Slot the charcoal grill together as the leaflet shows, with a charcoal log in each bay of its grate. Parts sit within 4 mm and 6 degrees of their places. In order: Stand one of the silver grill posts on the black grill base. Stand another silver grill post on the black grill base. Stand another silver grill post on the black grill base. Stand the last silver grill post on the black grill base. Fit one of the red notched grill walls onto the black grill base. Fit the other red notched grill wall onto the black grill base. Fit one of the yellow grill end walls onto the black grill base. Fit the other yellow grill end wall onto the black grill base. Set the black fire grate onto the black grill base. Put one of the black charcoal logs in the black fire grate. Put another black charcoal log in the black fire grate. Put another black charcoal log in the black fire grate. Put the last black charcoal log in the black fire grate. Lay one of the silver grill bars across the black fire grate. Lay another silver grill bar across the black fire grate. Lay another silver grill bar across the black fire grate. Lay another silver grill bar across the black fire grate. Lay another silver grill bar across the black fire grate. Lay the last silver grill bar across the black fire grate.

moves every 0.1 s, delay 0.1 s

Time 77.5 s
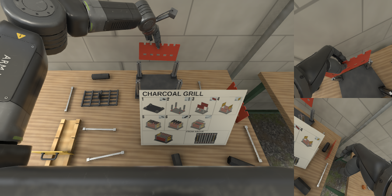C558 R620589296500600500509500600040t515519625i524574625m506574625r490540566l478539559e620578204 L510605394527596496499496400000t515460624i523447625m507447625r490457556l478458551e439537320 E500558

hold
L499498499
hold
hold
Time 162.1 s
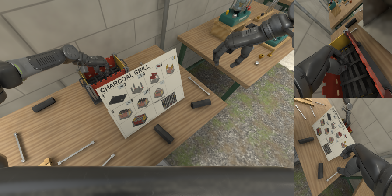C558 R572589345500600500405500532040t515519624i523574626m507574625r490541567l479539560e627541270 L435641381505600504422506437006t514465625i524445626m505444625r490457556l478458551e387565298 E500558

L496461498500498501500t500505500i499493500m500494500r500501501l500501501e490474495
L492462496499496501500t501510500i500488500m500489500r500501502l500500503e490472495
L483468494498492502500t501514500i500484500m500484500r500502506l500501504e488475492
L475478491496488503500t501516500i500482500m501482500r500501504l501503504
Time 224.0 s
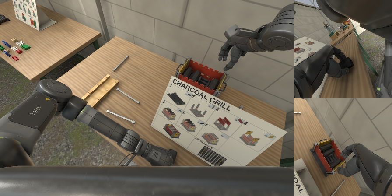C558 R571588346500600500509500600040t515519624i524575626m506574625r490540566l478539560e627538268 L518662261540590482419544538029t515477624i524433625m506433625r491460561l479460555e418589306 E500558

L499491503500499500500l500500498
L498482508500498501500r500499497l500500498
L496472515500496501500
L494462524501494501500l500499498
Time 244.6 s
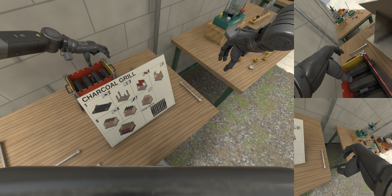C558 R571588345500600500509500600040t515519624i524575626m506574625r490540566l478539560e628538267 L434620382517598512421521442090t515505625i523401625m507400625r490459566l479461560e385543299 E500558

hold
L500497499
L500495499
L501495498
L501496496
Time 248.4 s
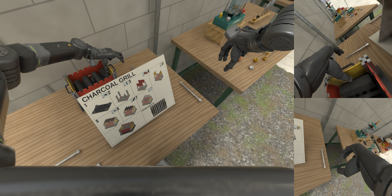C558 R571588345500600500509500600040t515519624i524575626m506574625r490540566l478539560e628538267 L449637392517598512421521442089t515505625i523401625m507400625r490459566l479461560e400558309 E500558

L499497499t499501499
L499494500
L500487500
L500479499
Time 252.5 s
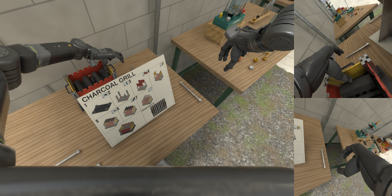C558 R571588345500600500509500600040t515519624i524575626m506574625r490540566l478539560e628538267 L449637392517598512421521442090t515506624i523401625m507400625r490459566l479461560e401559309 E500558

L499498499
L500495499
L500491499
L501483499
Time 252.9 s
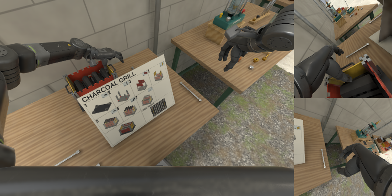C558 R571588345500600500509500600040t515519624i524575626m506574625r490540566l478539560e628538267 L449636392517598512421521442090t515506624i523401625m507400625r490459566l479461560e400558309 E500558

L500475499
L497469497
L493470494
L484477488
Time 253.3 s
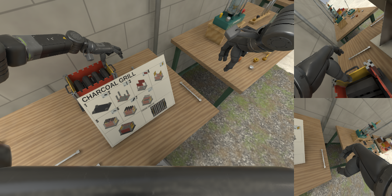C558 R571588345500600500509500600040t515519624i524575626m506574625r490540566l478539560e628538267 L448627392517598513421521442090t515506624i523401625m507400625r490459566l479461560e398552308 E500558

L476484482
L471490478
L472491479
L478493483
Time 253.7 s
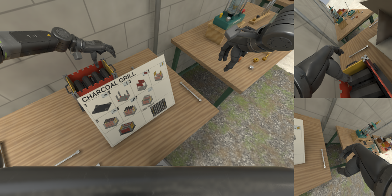C558 R571588345500600500509500600040t515519624i524575626m506574625r490540566l478539560e628538267 L439621385517598513421521442090t515506624i523401625m507400625r490459566l479461560e390545303 E500558

L485496489
L493498494
hold
hold
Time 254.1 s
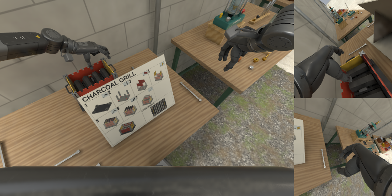C558 R571588346500600500509500600040t515519624i524575626m506574625r490540566l478539560e628538267 L434620382517598513421521442090t515506624i523401625m507400625r490459566l479461560e384544298 E500558

hold
hold
B500502504
B499508517
B498516535
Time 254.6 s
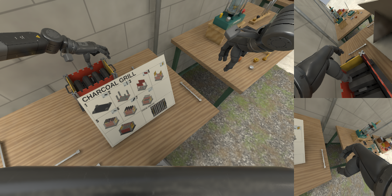C558 R571588345500600500509500600040t515519624i524575626m506574625r490540566l478539560e628538267 L434620381517598512421521442090t515506624i523401625m507400625r490459566l479461560e384544298 E500558

B497523551
B496528560
B495530563
B496529561
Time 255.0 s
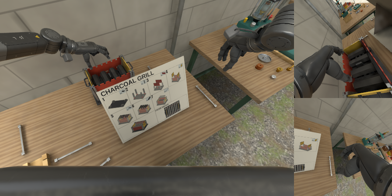C558 R570588345500600500509500600040t515519624i524575626m506574625r490540566l478539560e627538267 L433620381516598512421521442090t515506624i523401625m507400625r490459566l479461560e383544297 E500558

B496525553
B497518538
B499509521
hold
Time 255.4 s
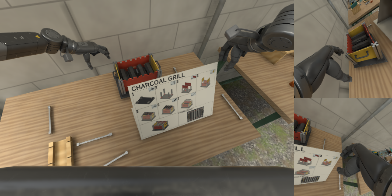C558 R572588345501600500509500600040t515519624i524575626m506574625r490540566l478539560e630538267 L435620381517598512421521442090t515506624i523401625m507400625r490459566l479461560e386544298 E500558

hold
hold
hold
hold
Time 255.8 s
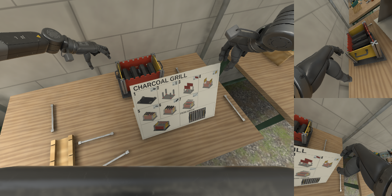C558 R571589345500600499509501600040t515519624i524575626m506574625r490540566l478539560e627538267 L434620382517598512421521442090t515506624i523401625m507400625r490459566l479461560e384544298 E500558

hold
hold
hold
hold
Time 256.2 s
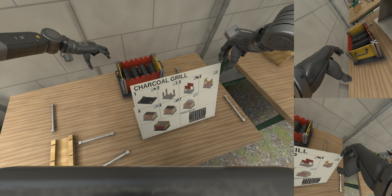C558 R571588345500600500509500600040t515519624i524575626m506574625r490540566l478539560e628538267 L434620382517598512421521442090t515506624i523401625m507400625r490459566l479461560e385544298 E500558

hold
hold
L494500494t500494500i500505500m500506500
L486502488499501501500t500488500i500511500m500512500
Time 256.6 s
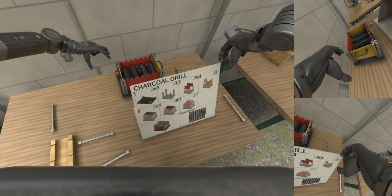C558 R571588345500600500509500600040t515519624i524575626m506574625r490540566l478539560e628538267 L434620381517598512421521442090t515506624i523401625m507400625r490459566l479461560e384544298 E500558

L475505478499503502500t500488500i500511500m500512500
L468508471499504502500t500489500i500511500m500512500
L460510465498504502500t500489500i500511500m500512500e475507471
L457512462498505503500t500489500i500511500m500512500e475509469
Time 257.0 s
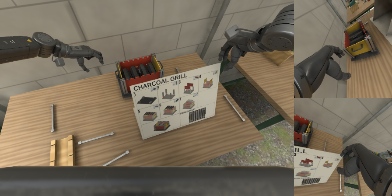C558 R571588345500600500509500600040t515519624i524575626m506574625r490540566l478539560e628538267 L426622374515598511419519444065t515493625i523413626m507414625r490459566l479461560e379544292 E500558

L455515460497505504500t500490500i500512500m500512500
L456516461498505504500t500490500i500510500m500505500
L456519460497505503500t500496500i500506500m500505500e483513468
L456519461498505503500t500497500i500503500m500503500
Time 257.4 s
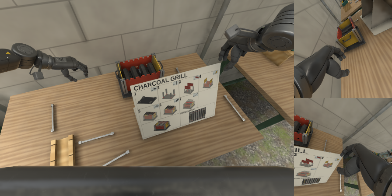C558 R571588346500600500509500600040t515519624i524575626m506574625r490540566l478539560e628538267 L409628360511599507415513449038t515480625i523428626m507428625r490459566l479461560e370547280 E500558

L456520461498505504500i500502500m500501500
L457520461498505504500t500493499i500504499m500503499r500500499l500500499
L458522462498505504500t500498500i500501500m500501500r500500501l501500500
L458523462498505503500i500499500
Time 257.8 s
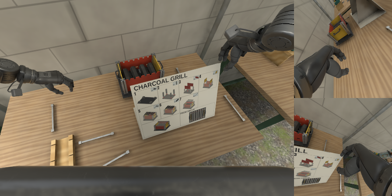C558 R571588346500600500509500600040t515519624i524575626m506574625r490540566l478539560e628538267 L391636344507600504411508455031t515477624i523432625m506430625r490459566l479461559e364551268 E500558

L460525464498505503500r500500501
L462525466498505504500
L468526471498505504500
L475524477
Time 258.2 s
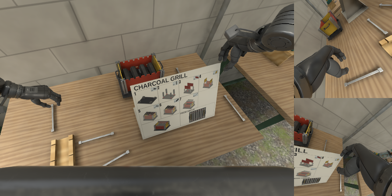C558 R571588346500600500509500600040t515519624i524575626m506574625r490540566l478539560e628538268 L375646330503600501408503461030t515476625i523431625m506431625r490460566l479461560e362554262 E500558

L485521486499502501500
L492516493
L498510498
L499505499500500501500
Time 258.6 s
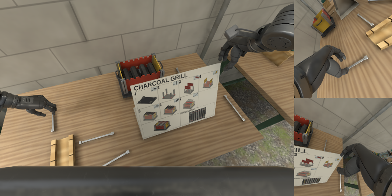C558 R571588346500600500509500600040t515519624i524575626m506574625r490540566l478539560e628538268 L368655323501600500407501464030t515476625i523431625m506431625r490460566l479461560e363558263 E500558

L501501500
hold
hold
hold
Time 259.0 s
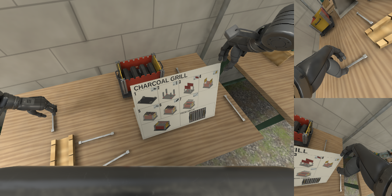C558 R571588346500600500509500600040t515519624i524575626m506574625r490540566l478539560e628538268 L367657323500600500407500464030t515476625i523431625m506431625r490460566l479461560e363558264 E500558

hold
hold
L501499500
hold
L502499500
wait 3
L500500500t500494500i500505500m500505500
L500503500
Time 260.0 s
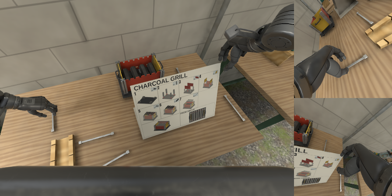C558 R571588346500600500509500600040t515519624i524575626m506574625r490540566l478539560e628538268 L367657323500600500407500464030t515476625i523431625m506431625r490460566l479461560e363558264 E500558

L500509500t500494500i500505500m500505500
L499514500500499500500t500495500i500506500m500505500
L498517500t500495500i500505500m500505500
L498517500t500495500i500506500m500505500
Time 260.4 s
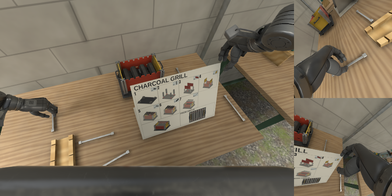C558 R571588346500600500509500600040t515519624i524575626m506574625r490540566l478539560e628538268 L367661323500600500407500464015t515468625i524438626m506438625r490460566l479461560e364560266 E500558

L499512500500499500500t500495500i500506500m500505500
L500507500t500495500i500506500m500505500
Lt500500499i500506500m500505500
Lt500498499i500502499m500501500
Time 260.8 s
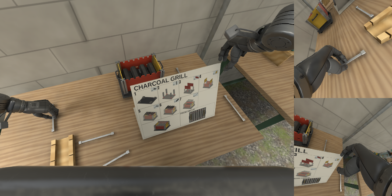C558 R571588346500600500509500600040t515519624i524575626m506574625r490540566l478539560e628538267 L366665324501600500407501463005t515464625i524444626m507443626r490460566l479461560e366564269 E500558

Lt500493498i499503498m500502499r500500499l500500499
L500500500t501487497i499504498m499502498r500500497l500500498
Ll500500497
Lt501490497m500503498r500500497
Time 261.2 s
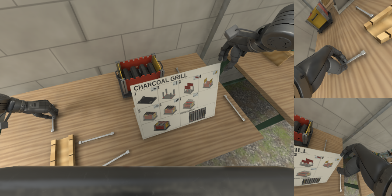C558 R571588346500600500509500600040t515519624i524575626m506574625r490540566l478539560e628538268 L366665324500600500407500463004t515463625i524444626m506444625r490460564l479461558e366564269 E500558

Lm500504498r500500497l501500497
hold
Li499505498r500500497l501499498
L502498500r499500497l500500498
L503495501
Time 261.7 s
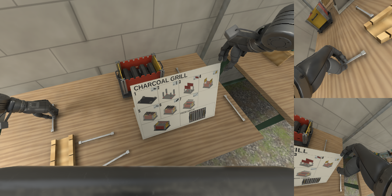C558 R571588346500600500509500600040t515519624i524575626m506574625r490540566l478539560e628538268 L366665324500600500407500463004t515463625i524445626m506444625r491460561l480461555e366564269 E500558

L507490503r500499497l500500498
L514482507e496486498
L524476513e497480498
L535472519r499499499l500499499e497484499
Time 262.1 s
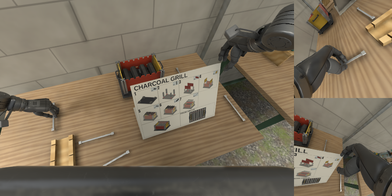C558 R571588346500600500509500600040t515519624i524575626m506574625r490540566l478539560e628538267 L369662325500600500407500463004t515463625i524445626m506444625r490459558l479461552e365562268 E500558

L544471523500501500500e499487501
L548472526e501490505
L550472528r500499499l500499499e504489513
L550474527500501500500
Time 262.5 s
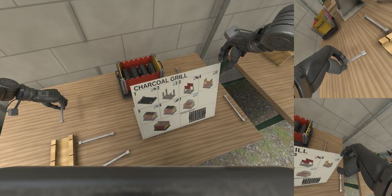C558 R571588346500600500509500600040t515519624i524575626m506574625r490540566l478539560e628538268 L384652333500600500407500464004t515463625i524445626m506444625r490458557l479460552e365556268 E500558

L550474527
L551475527
L551477528501501500500
L551478527
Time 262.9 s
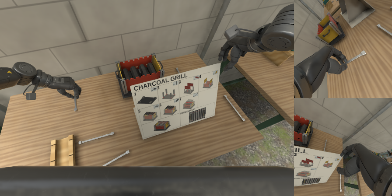C558 R571588346500600500509500600040t515519624i524575626m506574625r490540566l478539560e628538267 L404642344500600500407500464004t515463625i524445626m506444625r490458556l478459551e368552276 E500558

L551478527
L552478527
L552478528500501499500
L552478528
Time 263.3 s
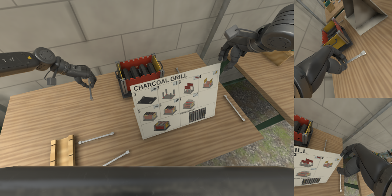C558 R571588346500600500509500600040t515519624i524575626m506574625r490540566l478539560e628538267 L424634355500600500406500465004t515463625i524445626m506444625r490458556l478459551e375548288 E500558

L552479528500501500500
L552481527
L551483527
L551484527
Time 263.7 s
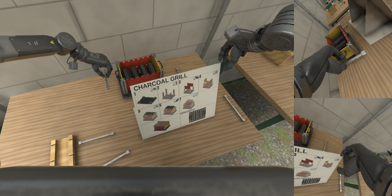C558 R571588345500600500509500600040t515519624i524575626m506574625r490540566l478539560e628538267 L445627367500600499406500467004t515463625i524445626m506444625r490458556l478459551e388544301 E500558

L547487525501501500500
L540492521
L529499515
L517507509
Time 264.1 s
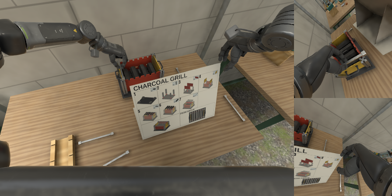C558 R571588345500600500509500600040t515519624i524575626m506574625r490540566l478539560e628538267 L463622377500600500405499467004t515463625i524445626m506444625r490458556l478459551e403543311 E500558

L507512503
L501512500
L499509500
L498505499
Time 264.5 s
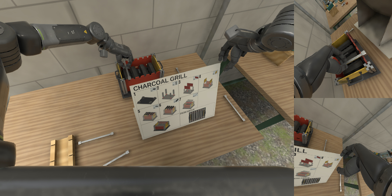C558 R571588345500600500509500600040t515519624i524575626m506574625r490540566l478539560e628538267 L468626379500600500405500467004t515463625i524445626m506444625r490458556l478459551e408547313 E500558

L499501499
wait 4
L499499499
hold
hold
hold
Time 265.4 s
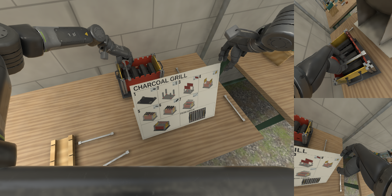C558 R571588345500600500509500600040t515519624i524575626m506574625r490540566l478539560e628538267 L468628380500600500405500467004t515463625i524445626m506444625r490458556l478459551e408548314 E500558

hold
hold
L498499498
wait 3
L499498498
L498498498500499500500
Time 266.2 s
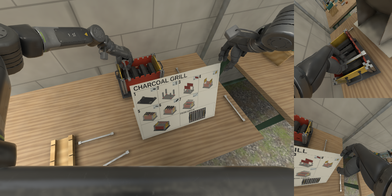C558 R571588345500600500509500600040t515519624i524575626m506574625r490540566l478539560e628538267 L468628379500600500405500467004t515463625i524445626m506444625r490458556l478459551e408548313 E500558

L497499498
L497501499501498500500
L498504499t502491497i498506498r500499500
L499506499
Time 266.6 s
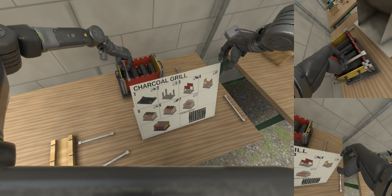C558 R571588345500600500509500600040t515519624i524575626m506574625r490540566l478539560e628538267 L467629379500600501406500466004t515463625i524445626m506444625r490458556l478459551e407548313 E500558

L499508498
L500507499
L500505499
L500502499
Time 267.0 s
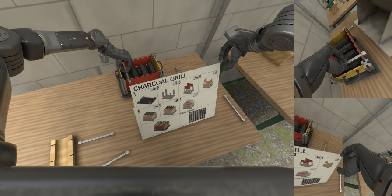C558 R571588345500600500509500600040t515519624i524575626m506574625r490540566l478539560e628538267 L467632379500600501406500465004t516463624i523445626m506444625r490457556l478459551e407550313 E500558

L499502499
L499502499
hold
hold
L499500498
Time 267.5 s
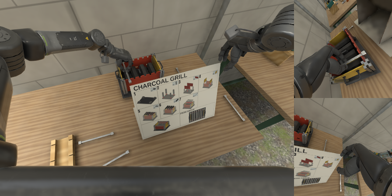C558 R571588346500600500509500600040t515519624i524575626m506574625r490540566l478539560e628538267 L467632379500600501406500465004t516464624i523445626m506445625r490457556l478459551e408550314 E500558

L499497498
L499492498
L499488499
L499487499
